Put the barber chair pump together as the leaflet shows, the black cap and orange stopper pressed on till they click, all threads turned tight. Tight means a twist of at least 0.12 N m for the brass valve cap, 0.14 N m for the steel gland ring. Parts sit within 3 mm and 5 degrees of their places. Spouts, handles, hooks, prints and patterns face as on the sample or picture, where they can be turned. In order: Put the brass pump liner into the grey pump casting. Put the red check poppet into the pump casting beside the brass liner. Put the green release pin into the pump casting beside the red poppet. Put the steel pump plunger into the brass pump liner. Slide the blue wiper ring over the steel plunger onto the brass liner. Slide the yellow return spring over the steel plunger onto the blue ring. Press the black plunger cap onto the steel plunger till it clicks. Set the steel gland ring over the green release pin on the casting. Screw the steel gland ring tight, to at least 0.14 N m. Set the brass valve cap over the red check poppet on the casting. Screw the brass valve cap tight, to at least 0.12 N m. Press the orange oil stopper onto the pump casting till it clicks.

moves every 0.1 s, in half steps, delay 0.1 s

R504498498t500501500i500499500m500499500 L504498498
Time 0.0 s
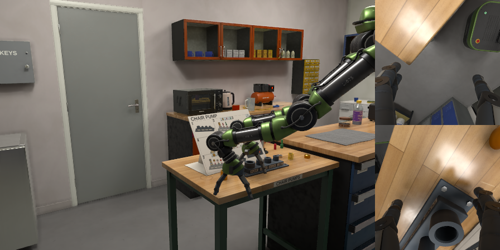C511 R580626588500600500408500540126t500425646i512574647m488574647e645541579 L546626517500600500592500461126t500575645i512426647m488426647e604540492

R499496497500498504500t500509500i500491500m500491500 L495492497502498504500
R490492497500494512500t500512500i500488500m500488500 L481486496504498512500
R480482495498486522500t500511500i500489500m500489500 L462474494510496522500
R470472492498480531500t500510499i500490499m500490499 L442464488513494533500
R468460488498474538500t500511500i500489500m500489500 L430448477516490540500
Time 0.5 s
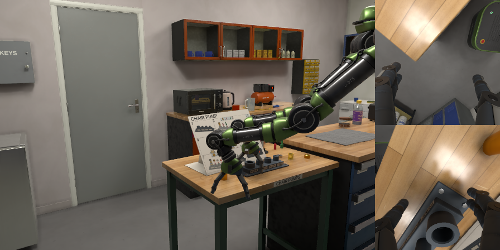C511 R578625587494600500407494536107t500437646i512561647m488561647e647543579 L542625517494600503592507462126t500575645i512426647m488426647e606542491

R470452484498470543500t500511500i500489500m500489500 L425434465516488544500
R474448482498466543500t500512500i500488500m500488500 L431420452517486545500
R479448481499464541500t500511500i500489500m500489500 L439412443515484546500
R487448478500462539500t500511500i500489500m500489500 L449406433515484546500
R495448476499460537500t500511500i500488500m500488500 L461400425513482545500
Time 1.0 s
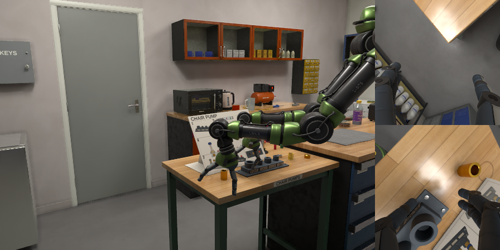C511 R571616584468595494406469517073t500454646i512544647m488544647e657552576 L527611509465593511589536472126t500575645i512426647m488426647e613550483

R505446473501458533500t500512500i500488500m500488500 L474396422513484545500
R510442471502456532500t500504499i500497499m500497499 L487390420510484546500
R516440470505456531500t500516497i500488498m500488498 L500388418508484545500
R521438468505454531500t500504499i500497499m500497499 L510386420507484544500
R526438469506454529500t500515497i500488498m500488498 L521386422508484542500
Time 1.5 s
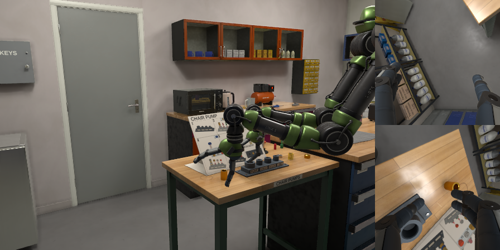C511 R572605578451586483414449490043t500471644i512530646m488530646e668558574 L522591494438578513576563485126t500575645i512426647m488426647e624558474

R527438470507454527500t500496501i500501501m500501501 L529386424506486541500
R530438469508454526500 L539388428505486538500
R532440470509454524500 L545388432504486537500
R535440469510452522500t500497501 L553390434504486537500
R536442470513452522500 L560390438502486536500
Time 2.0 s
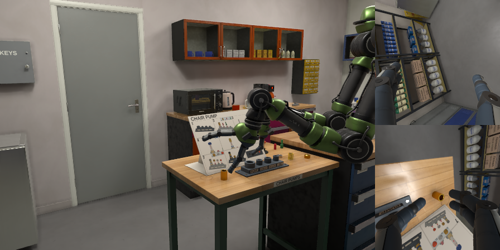C511 R577594572444577471432437464043t500469645i512529646m488529646e678562571 L527569480420559509558581494126t500575645i512426647m488426647e636563469

R538444471514452520500 L566392439503488534500
R539446474517452519500 L572392443501488533500
R540448475518452517500 L569404450500490531500
R539450477519450516500 L560420461501490526500
R538454479520450514500 L544446473
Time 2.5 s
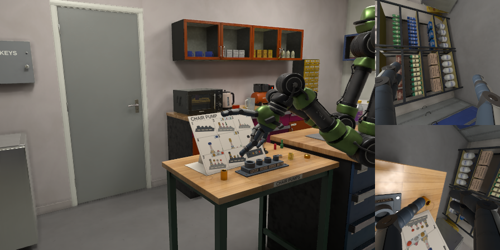C511 R583583567445574460456434439044t500469646i512530647m488530647e685564570 L539548469408540503540592499126t500575645i512426647m488426647e648566466

R537458480520452514500 L525468485501496510500
R536460482521452512500
R535464484522452511500
R534466486523452509500
R534470490523452509500
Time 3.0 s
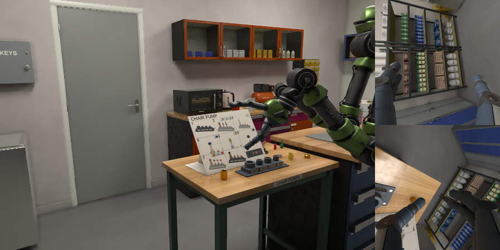C511 R590575563453575454485442420044t500469646i512530647m488530647e689565569 L543543466406534501534594500126t500575645i512426647m488426647e653567466

R530472492524452507500
R529476494525452505500
R525478497527454505500
R523480500528454503500
R519482504528454503500
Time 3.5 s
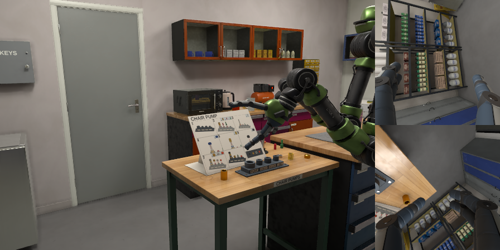C511 R596571561465581454514456411044t500469646i512530647m488530647e690565568 L543543466406534501534594500126t500575645i512426647m488426647e653567466

R518484506530454501500
R514486508531456500500
R513486510531456500500
R506486513532456498500
R505488515531456495500
